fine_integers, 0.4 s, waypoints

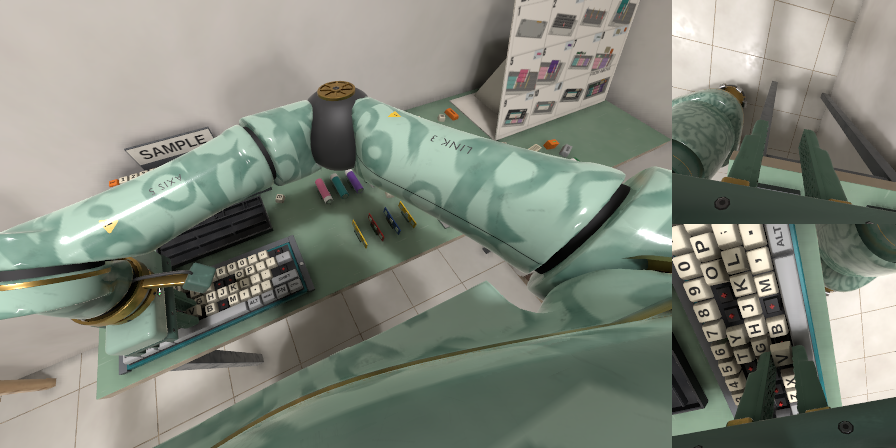R 329 159 51, 0 0 -100, -100 0 0, 17. L 340 452 121, 0 0 -100, 100 1 0, 30. Base. Head -24 60. Camera 178 -27 441, 46 -20 -87, -40 -92 0
32884,15883,5144,22207,-22178,55,1712,34016,45217,12078,22054,22361,-2,3000,0,0,0,-4137,10496

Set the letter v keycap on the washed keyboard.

32837,15856,4766,22224,-22153,60,1226,34010,45216,12078,22049,22360,-1,3000,4,3,3,-4131,10482
